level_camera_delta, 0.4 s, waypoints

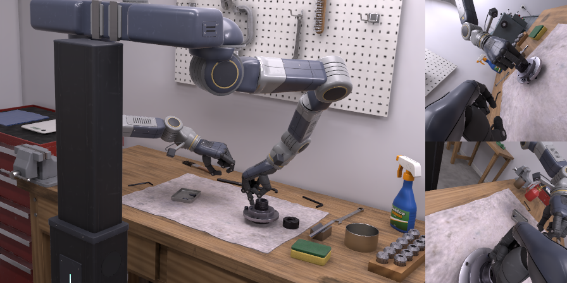R 151 608 1591, 0 100 1, -95 0 32, 0, tips 21 44 80, 17 48 125, 6 43 74, -10 40 66, -22 39 60. L 69 576 1745, 49 86 13, -81 40 43, 9, tips 18 -30 106, 18 -64 108, 6 -44 74, -10 -40 66, -21 -39 60. Base. Camera 677, 1 26 97, 100 -4 0

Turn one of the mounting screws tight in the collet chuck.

R499500504499391499500t500500500i500500500m500500500r500500500l500500501 L500500500500500500499t500499500i500500500m500501499r500500499l500500500 B500500500
